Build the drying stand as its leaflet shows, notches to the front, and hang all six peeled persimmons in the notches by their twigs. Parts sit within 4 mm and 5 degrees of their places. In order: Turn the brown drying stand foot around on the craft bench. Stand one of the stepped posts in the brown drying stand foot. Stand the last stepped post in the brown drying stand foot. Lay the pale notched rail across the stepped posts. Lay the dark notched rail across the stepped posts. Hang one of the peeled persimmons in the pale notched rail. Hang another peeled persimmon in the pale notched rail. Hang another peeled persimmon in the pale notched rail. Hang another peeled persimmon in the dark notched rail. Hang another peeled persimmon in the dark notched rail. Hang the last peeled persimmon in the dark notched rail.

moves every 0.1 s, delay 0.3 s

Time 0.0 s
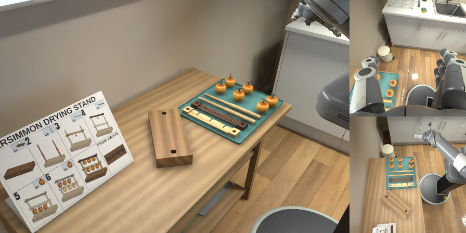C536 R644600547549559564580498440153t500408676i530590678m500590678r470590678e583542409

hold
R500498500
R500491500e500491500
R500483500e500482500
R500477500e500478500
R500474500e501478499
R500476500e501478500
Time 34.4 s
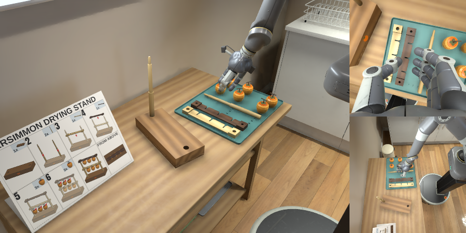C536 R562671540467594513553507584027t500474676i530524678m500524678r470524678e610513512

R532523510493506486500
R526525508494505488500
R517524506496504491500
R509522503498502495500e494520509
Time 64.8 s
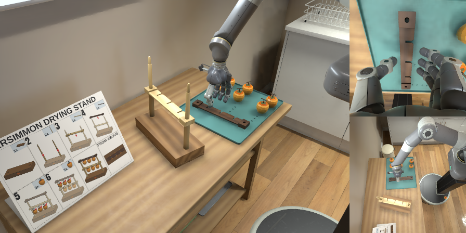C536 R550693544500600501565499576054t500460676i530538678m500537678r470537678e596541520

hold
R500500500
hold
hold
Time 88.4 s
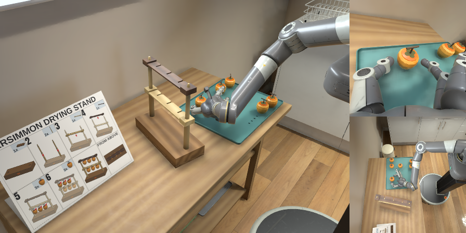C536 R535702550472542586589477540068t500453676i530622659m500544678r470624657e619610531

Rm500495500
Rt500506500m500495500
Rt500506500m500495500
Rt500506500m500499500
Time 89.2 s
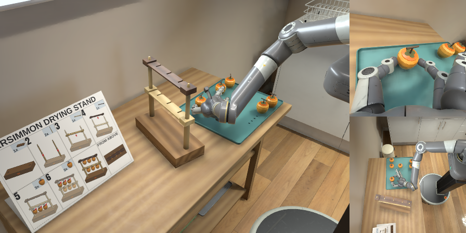C536 R535702550472542586589477540050t500463677i530622660m500536679r470624657e619610531

Rt500509498i500492506m500486497r500492506
Ri500494504r500492506
Ri500495503r500492506
Ri500494504r500492505
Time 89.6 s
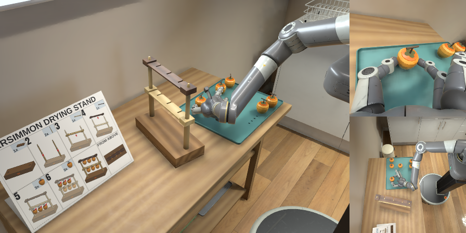C536 R535702550472542586589477540048t500464676i530615665m500534678r470618662e619610531

R500493499i500493504r500492505
R500481499i500493504r500492505
R502469497500498500500r500492505
R505462492500493500500i500495502r500493504
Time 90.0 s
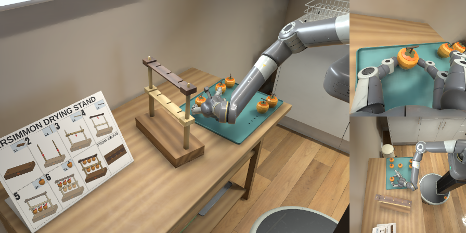C536 R535701549472542586589477540048t500464676i530607671m500534678r470607670e620610531

R508466486501488500500
R510480481501484501500i500495502
R510490478501482501500i500495502
R508493478501482501500
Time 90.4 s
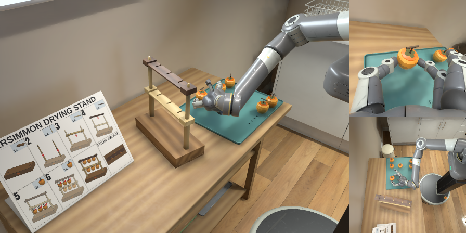C536 R537686546463542583584477549048t500464676i530599674m500534678r470599675e625599537

R503494478501482501500
R498494479501481500500
R493494479500481500500
R488493479500481501500
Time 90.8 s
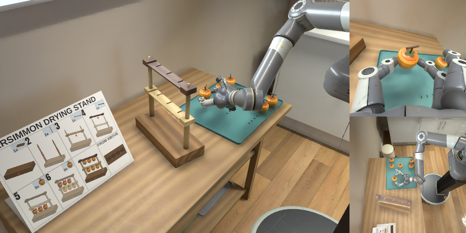C536 R540682536441540570568477570048t500464676i530595676m500534678r470599675e628588541

R483493481500481501500
R479492484500481501500
R475492487500481501500
R471493490500481500500
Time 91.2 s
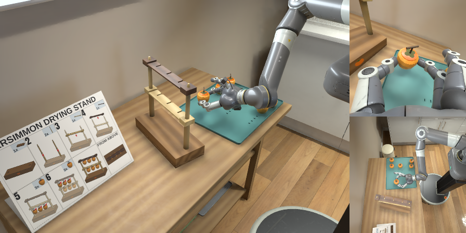C536 R535680527425539554548477584048t500464676i530595676m500534678r470599675e623576541

R468493494500481500500
R465492498500481501500e481477489
R464492499500481501500e482481489
R462493498500482501500e482486489
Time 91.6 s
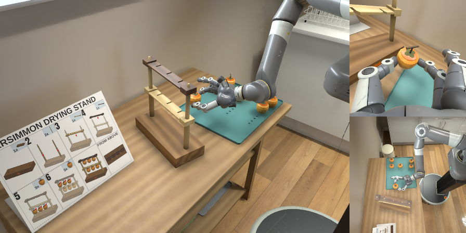C536 R522676521412538527520477595048t500464676i530595676m500534678r470598675e616564538

R464495496500486500500e485494491
R469497491500491500500e485499491
R475498489
R479499488500499500500
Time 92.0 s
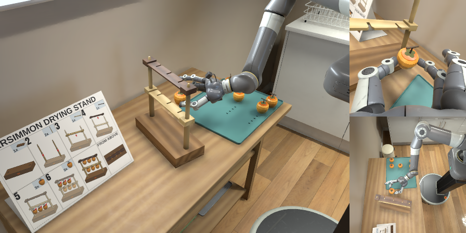C536 R506674519407536504495477597048t500464676i530595676m500534678r470598675e608559533

R486501491
R494500496
hold
R501499500
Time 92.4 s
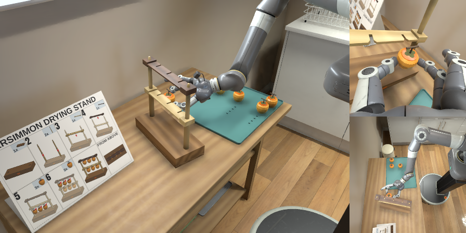C536 R497674514407537501491477597048t500464676i530595676m500534678r470598675e602560530

hold
hold
hold
R494499497499501500500
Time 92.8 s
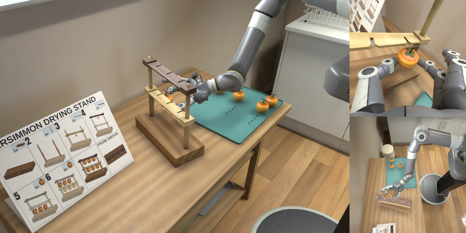C536 R496674514407537501492477597048t500464676i530595676m500534678r470598675e602560530

R489498493
R488499491500501500500
R489499492
R489499493
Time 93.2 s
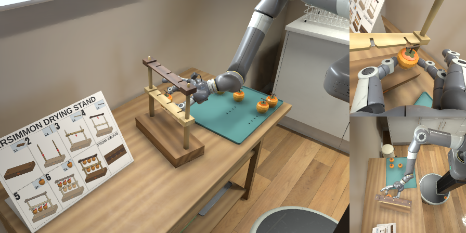C536 R494673513407537501493478597048t500464676i530595676m500534678r470598675e601561529

R489500494
R492502494
R495503496
hold
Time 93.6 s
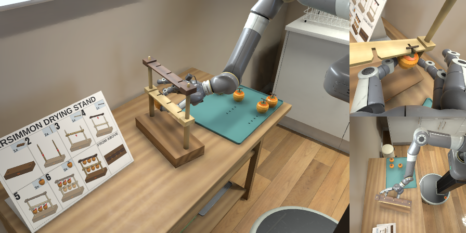C536 R489674509407537502493477597048t500464676i530595676m500534678r470598675e597562526

hold
hold
hold
hold
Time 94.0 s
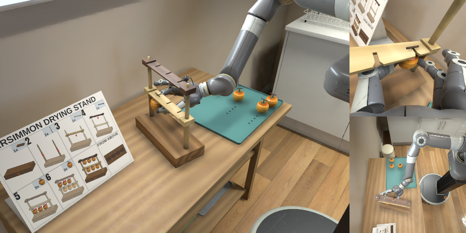C536 R488674508407536502493477597048t500464676i530595676m500534678r470598675e596563526

R500501500t500504499m500493499
Rt500499500m500499500
Rt500498500m500501500
Rt500497500m500503500
Rt500496500m500504500
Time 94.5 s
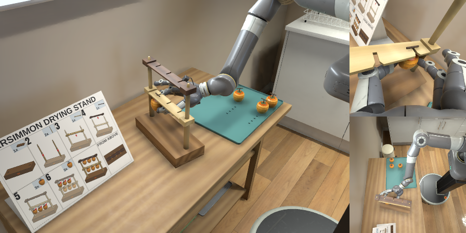C536 R488674508407536502493477597048t500463676i530595676m500535678r470598675e596563526

Rt500493500i500509496m500507500r500507496
Rt500495500i500519490m500505500r500515491
Ri500520488r500516490
Ri500516489r500515490
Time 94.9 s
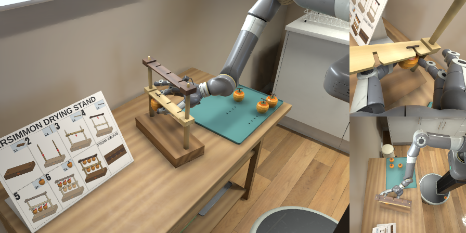C536 R488675508407537502493477597057t500459676i530596675m500539679r470599675e596563526

Ri500513490r500512490
R507499500i500509493r500509492
R518499501i500506495r500506495e506494504
R531499507r500504497
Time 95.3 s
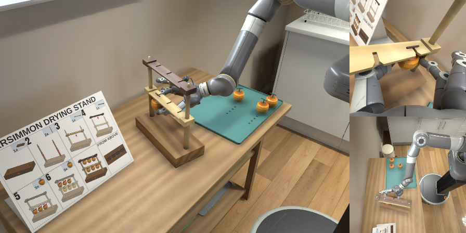C536 R487675508407536502493477597063t500456676i530616664m500542678r470617664e596563526

R542497515
R546496523500501500500
R544495530500502500500
R541494533500503500500e531489515
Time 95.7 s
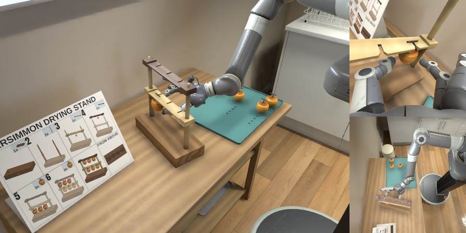C536 R497674510407537502493477597063t500456676i530624658m500542678r470625657e603560530

R540494535501504500500e529488512
R539495536501504500500e529490511
R539497538501504500500e531492511
R539498538501504501500e530495510
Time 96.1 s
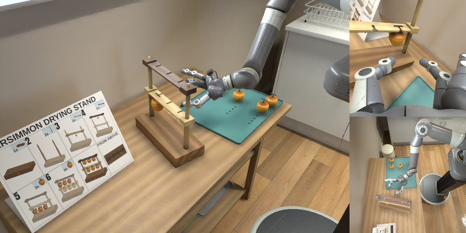C536 R517672524407537506497477597063t500456676i530624657m500542678r470625657e617554537

R538500538501504501500e527496508
R537501539501504501500
R537503540501504500500
R537505539501504500500
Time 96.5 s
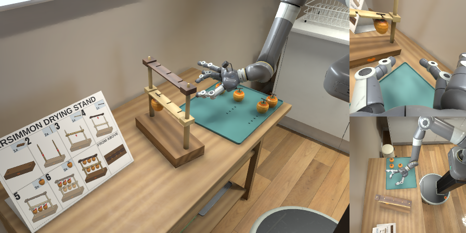C536 R534670540408536513504475597063t500456676i530624657m500542678r470625657e630551541

R536506540501504501500
R536507539501504501500e522507505
R537508539501504501500
R536509539501504501500
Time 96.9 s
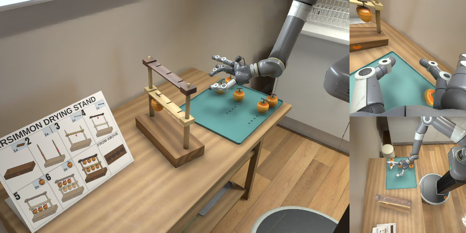C536 R551672558409536519510474596063t500456676i530624657m500542678r470625657e642553544

R537510539502504500500
R538510538502503500500
R538510537501503501500
R537512536501504501500e516517502
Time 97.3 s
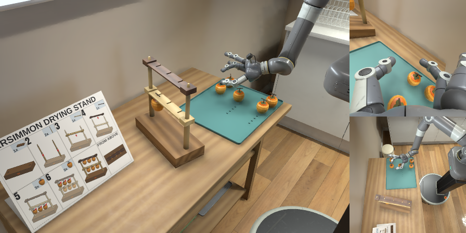C536 R567676576409534525515472595063t500456676i530624657m500542678r470625657e652557546

R536512534501504500500
R528514528501503500500
R517517520501502500500
R507520513
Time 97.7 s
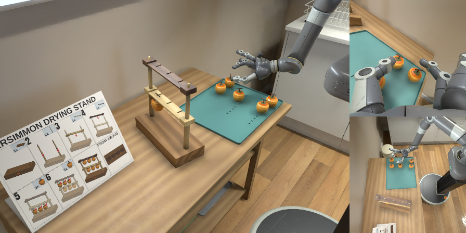C536 R584681592410533530520471593063t500456676i530624657m500542678r470625657e660564547

R500521507
R496520503
R495518502
R497514501
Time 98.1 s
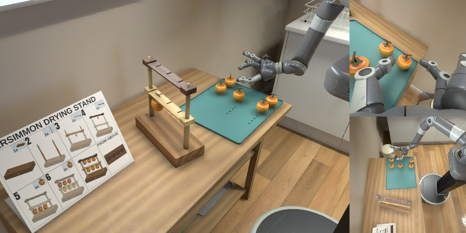C536 R590690601411533531522470593063t500456676i530624657m500542678r470625657e661574547

R499506501
hold
R500499500
hold
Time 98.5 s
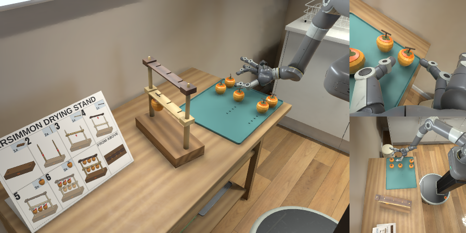C536 R588696601411533532522470593063t500456676i530624657m500542678r470625657e660580546

hold
hold
R494505501
R489510503501501500500
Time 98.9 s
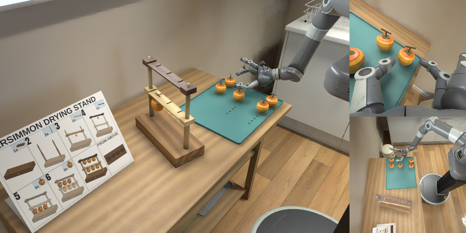C536 R588696601411533532522470593063t500456676i530624657m500542678r470625657e660580546

R488511503
R490510502
R491508502
R493507502
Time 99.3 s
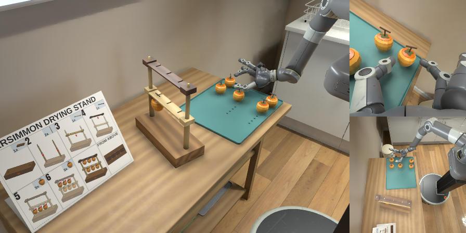C536 R585699602411532533523469592063t500456676i530624657m500542678r470625657e658584546

R496504502
hold
hold
Rt500505500m500495500
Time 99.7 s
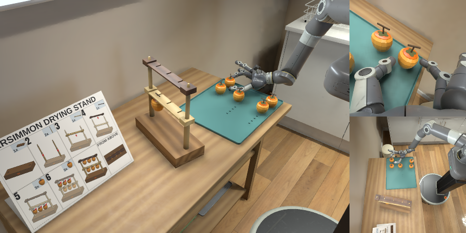C536 R582702603411532533523469592063t500456676i530624657m500542678r470625657e656588545

hold
Rt500505500m500494500
Rt500505500m500494500
Rt500506500m500494500
Rt500506500m500499500
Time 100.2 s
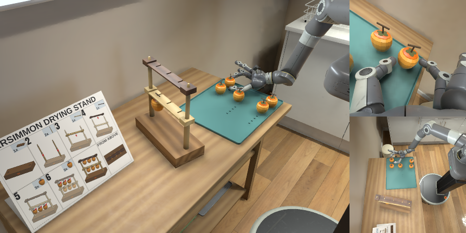C536 R582702603411533533523469592055t500460676i530624657m500538679r470625657e656588545

Rt500501499m500498499
Rt500503499i500499501m500493498r500499501
Rt500505498i500493506m500487497r500496504
Rt500508498m500486497r500491507
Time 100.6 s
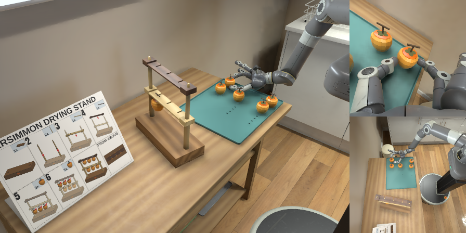C536 R582702603411533533523469592049t500464676i530624657m500536679r470625657e656588545

Ri500492506r500491507
Rt500508498i500492506r500492506
Ri500492506r500492506
Ri500492505r500492505
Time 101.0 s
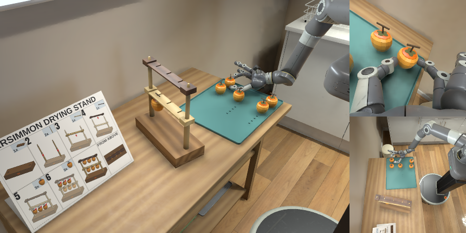C536 R582702603411533533523469592047t500464676i530618663m500533678r470617663e656588545

Ri500492505r500492505
R500498500i500492505r500492505
R500488500i500492505r500492505
R499476499i500492504r500493504
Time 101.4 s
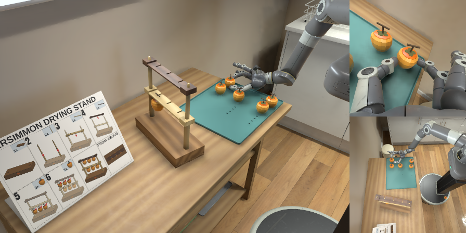C536 R582702603411533533523469592047t500464676i530609669m500533678r470609669e656588545

R497465493500499500500
R494460484500498500500
R489465472500496500500i500496501r500498501
R484474461500495500500
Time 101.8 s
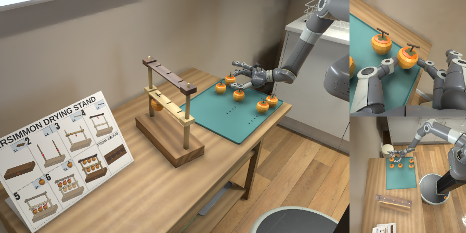C536 R581695602411533533523469592047t500464676i530599674m500533678r470600674e657578547

R481480456500495500500e491474498
R481482455500494500500e489479498
R481482455500494500500e490479497
R482482455500494501500e491481497
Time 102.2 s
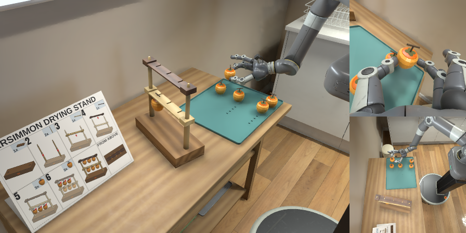C536 R575680586410533528518469593047t500464676i530594676m500533678r470598675e655562546

R483484454499493500500
R482484455500493500500
R482484455500493500500
R482485454500492500500
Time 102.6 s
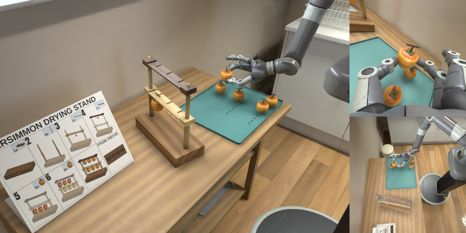C536 R567673566408534520509469595047t500464676i530594676m500533678r470598675e650553545

R481486454500492500500
R480487454499492500500e480488494
R479489455499491500500e478489494
R477492456500490499500
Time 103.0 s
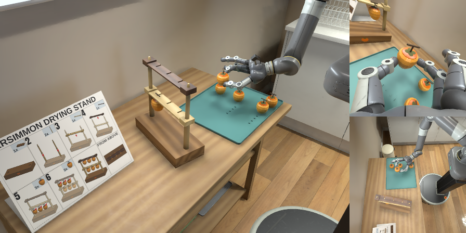C536 R559666545407534510499468595047t500464676i530594676m500533678r470598675e645546543

R473495458500489499500
R469499460500488499500
R463504465500488499500
R459509471500488499500e465509491
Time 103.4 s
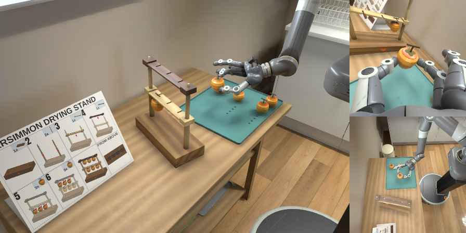C536 R549662525407535497485469594047t500464676i530594676m500533678r470598675e635542540

R457514478500489499500e463514490
R456516484501490499500e464517489
R459515486501492500500e469517490
R463513487500494500500e473516490
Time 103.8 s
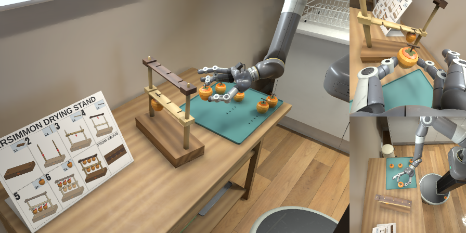C536 R534665513409536482470469590047t500464676i530594676m500533678r470598675e620546536

R469509487500496499500
R475505488
R480502489
R485501490500500500500
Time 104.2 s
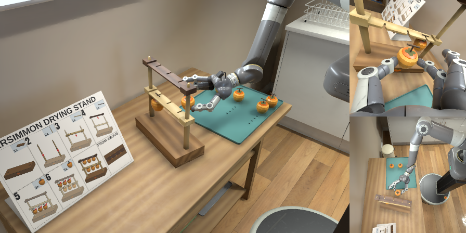C536 R514672505412537471459469585047t500464676i530594676m500533678r470598675e608554532

R492500494
R498500498
hold
R500499500
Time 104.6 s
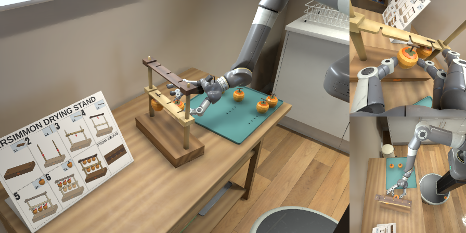C536 R507673501412537470458469585047t500464676i530594676m500533678r470598675e603555530

hold
hold
hold
R495499497500499500500
R490498494500498500500
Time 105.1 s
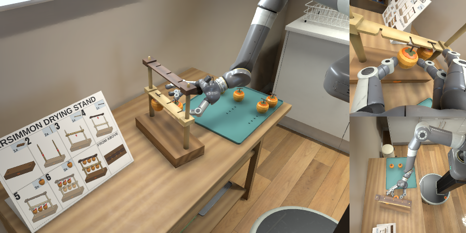C536 R507673501412537471458469585047t500464676i530594676m500533678r470598675e603555529

R488499492500498500500
R489500493
R490500493
R491499493
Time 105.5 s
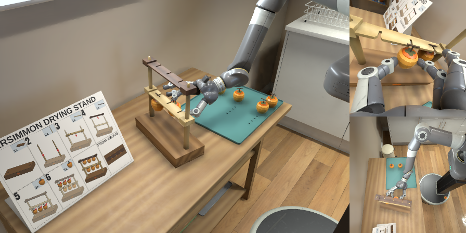C536 R503673498413537468456469584047t500464676i530594676m500533678r470598675e601556528

R493501494
R495504497
hold
hold
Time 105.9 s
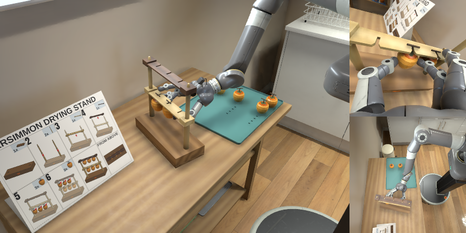C536 R500673496413537468456469584047t500464676i530594676m500533678r470598675e599557526

hold
R500500500
hold
Rt500504499m500494499
